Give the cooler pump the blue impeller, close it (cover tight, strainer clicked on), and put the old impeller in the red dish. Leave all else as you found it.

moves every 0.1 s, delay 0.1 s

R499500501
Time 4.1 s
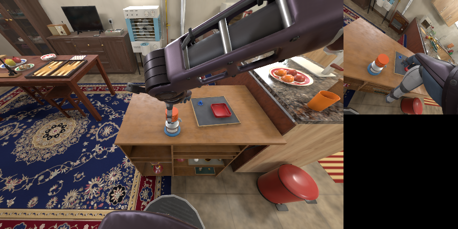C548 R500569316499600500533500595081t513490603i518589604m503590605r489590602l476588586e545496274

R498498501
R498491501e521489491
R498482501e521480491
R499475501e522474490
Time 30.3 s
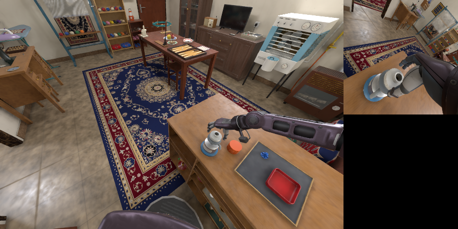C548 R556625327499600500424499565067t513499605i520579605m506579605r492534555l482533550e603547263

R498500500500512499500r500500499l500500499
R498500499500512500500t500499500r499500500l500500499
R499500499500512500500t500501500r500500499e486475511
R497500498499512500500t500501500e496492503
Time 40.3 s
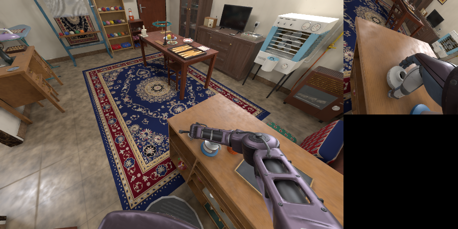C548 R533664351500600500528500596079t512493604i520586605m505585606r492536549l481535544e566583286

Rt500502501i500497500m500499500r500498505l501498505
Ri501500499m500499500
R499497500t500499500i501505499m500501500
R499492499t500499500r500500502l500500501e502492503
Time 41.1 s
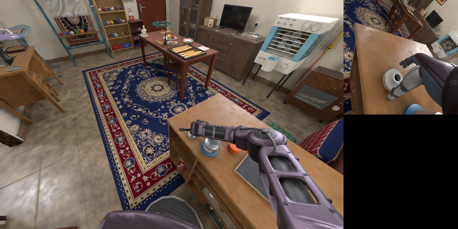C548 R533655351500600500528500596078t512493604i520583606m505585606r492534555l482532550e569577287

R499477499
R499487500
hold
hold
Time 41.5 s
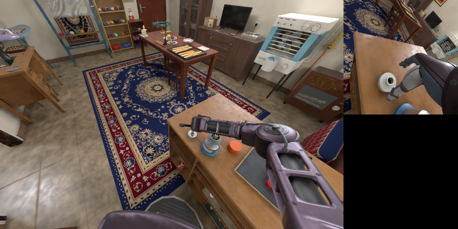C548 R533649351500600500528500596077t512493604i520581607m505585606r492534556l482532550e571573288

R499500499
Ri499504499m500497500
Rt500499499i497505498m499483496
Rt500497499i495506498m499462482
Rt500496499i494505498m500457463
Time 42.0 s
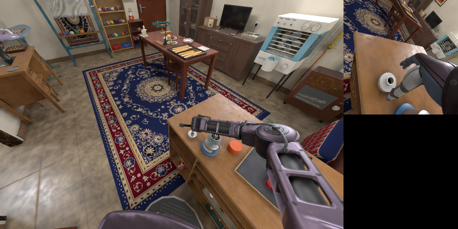C548 R533649351500600500528500596070t512493604i517584606m505566601r492534556l482532550e571573288

Ri496505498m500472464
Rm501489477
hold
Rm500499496
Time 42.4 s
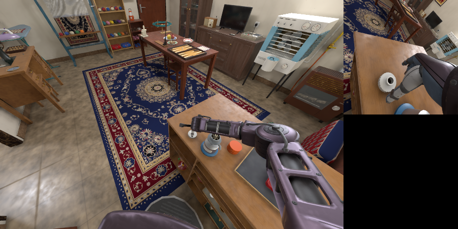C548 R533649351500600500528500596061t512489603i513589604m505537565r492534556l482532550e571573288

R499499499t501503501i500497501m500499497
R501491497500497500500t501509500i500490499e506489500
R504481495500494500500t500511496i500489496
R507473492501491500500t500512492i500487489
R507470491501489500500t500512487i500489488
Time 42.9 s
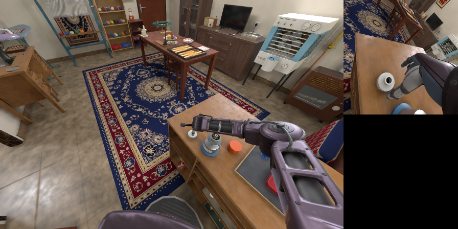C548 R535644350500600500523500597045t513500602i513577602m505536563r492534556l482532550e576568286

R508468490501489500500t500512490i500490491
R508468490501489500500t501511494i501490496
R509469489501489500500t501511498i501490499e521474488
R510470488501489500500t501505499i501495500
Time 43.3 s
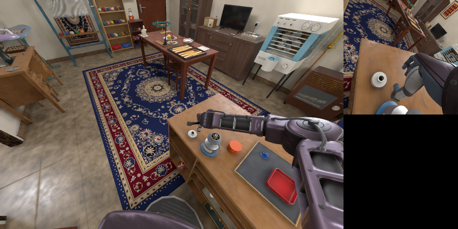C548 R538632346500600502508498600024t514514591i513564591m505536563r492534556l482532550e586558282

R513473485501489500500i500496500
R516476482501489500500i500498500
R518482479501489500500
R520487478500489500500t500503500
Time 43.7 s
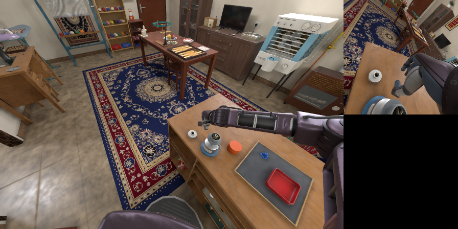C548 R545621339499600504490496599017t514517590i514558592m505536563r492534556l482532550e595551273

R521494477500489500500t500503499i501496499m500500499r500500499
R522498476501489500500t500501500i500499500r500501500e521491471
R519501478501490500500t500503499i501497499r500500499
R516502482500492500500t500501500i500502500r500500501
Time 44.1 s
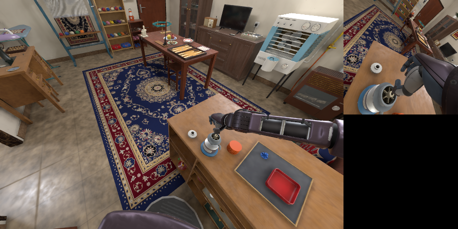C548 R554619330498600505475494597014t514520590i515556591m505536562r492534555l482532550e604547262

R509502489500495500500m500500501
Ri499502501
hold
hold
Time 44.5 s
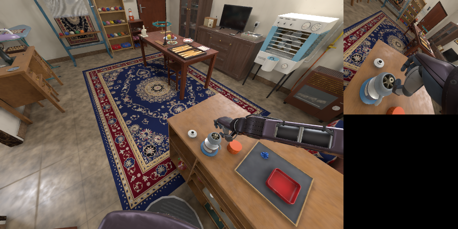C548 R557619327498600505471494595014t514521590i514558591m505536563r492534556l482533550e605546259

R499508500
R500517500
R499523500
R499523500
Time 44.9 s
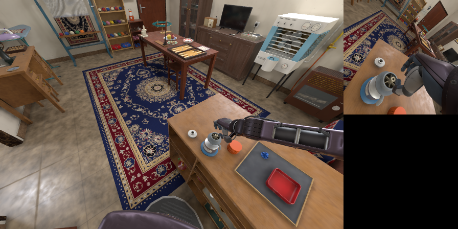C548 R557624327498600505471494596014t514521590i514558592m505536563r492534556l482533550e605551260

R499520500500500499500
R499515500
R499508500
hold
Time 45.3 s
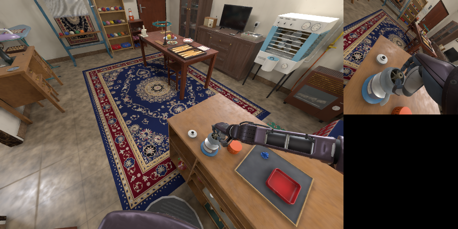C548 R557632327499600505471495596014t514521590i514558592m505536563r492534556l482533550e605556261

hold
Rt500504501i501495500
hold
Ri501495500
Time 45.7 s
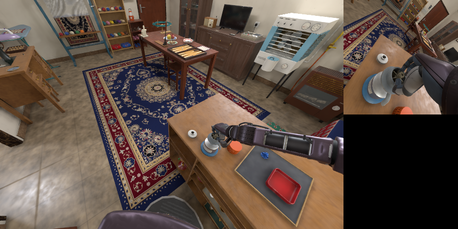C548 R557632327499600505471495596009t514524590i515555592m505536563r492534556l482533550e605556261

Rt500502500i500495500
Rt500502500i500495500
Rt500502500i500495500
Rt500503500i501494500
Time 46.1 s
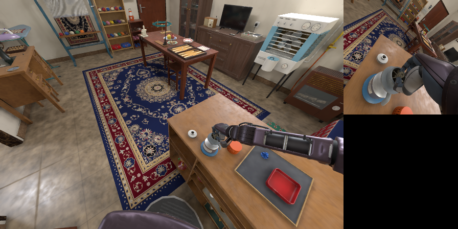C548 R557632327499600505471495596004t514526591i515549593m505536563r492534556l482533550e605556261

Rt500499499i500498499
Rt501502498i501496497m500500498r500500498l500500499
Rt501505497i501495496m500500497l501500498
Rr500500497
Rt500506498i501494497m500500497l501501498
Rm500500497r500500498l501500498
Rr500500498
Rm500500497r500500498l500500498
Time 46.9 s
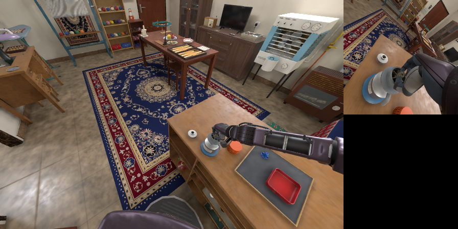C548 R557632327499600505471495596003t515527590i515548592m505536558r492534552l483533547e605556261

hold
Rt501510495i502489494m500500498r500500498
Rt502517491i504483489m500501498l500501499
R499498499t502520489i504481487r500501498l500501499
R498497499t503520488i504481486m500501498l500501499
